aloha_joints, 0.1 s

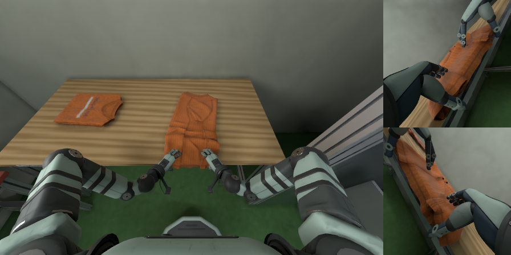R joints 71 32 33 110 -64 46 -116, 446 -78 -1, 44 20 -88, 79 38 48, 81, tips 13 -9 104, 18 87 105, 3 87 106, -11 88 102. L joints 72 36 33 111 -59 37 -114, 441 82 2, 42 -27 -87, -75 44 -50, 81, tips 13 8 103, 18 -86 105, 3 -87 105, -11 -88 102. Torso joints 763. Base. Head 0 52. Camera 129 0 689, 61 0 -79, 0 -100 0
[1.254, 0.628, 0.576, 1.932, -1.032, 0.649, -1.998, 1.00, 0.013, 0.008, 0.103, 0.018, -0.086, 0.105, 0.003, -0.087, 0.105, -0.011, -0.088, 0.102, 1.242, 0.552, 0.568, 1.925, -1.111, 0.805, -2.025, 1.00, 0.013, -0.009, 0.104, 0.018, 0.087, 0.105, 0.003, 0.087, 0.106, -0.011, 0.088, 0.102, 0.763, 0.000, 0.000, 0.000, -0.001, 0.906]

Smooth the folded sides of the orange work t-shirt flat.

[1.249, 0.638, 0.604, 1.915, -0.995, 0.637, -1.980, 1.00, 0.013, 0.009, 0.103, 0.018, -0.087, 0.105, 0.003, -0.088, 0.105, -0.011, -0.087, 0.102, 1.250, 0.549, 0.573, 1.902, -1.077, 0.800, -1.985, 1.00, 0.013, -0.009, 0.104, 0.018, 0.087, 0.105, 0.003, 0.087, 0.105, -0.011, 0.088, 0.102, 0.764, 0.000, 0.000, 0.000, 0.002, 0.907]
